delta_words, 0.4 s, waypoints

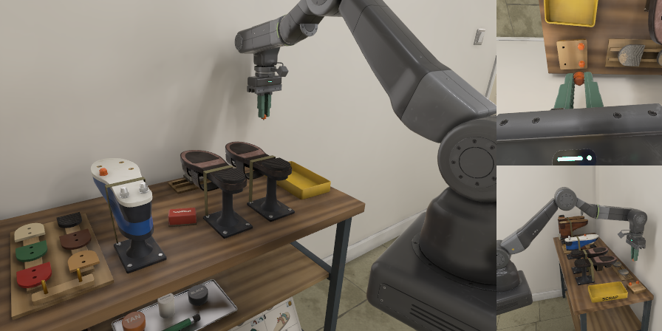R 55 253 1094, 0 100 0, -77 0 -64, 14. Base. Camera 452, 0 37 93, 100 -1 0

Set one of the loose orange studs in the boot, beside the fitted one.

R left 52 up 25 near 67 ccw 26 close 6 B500500500
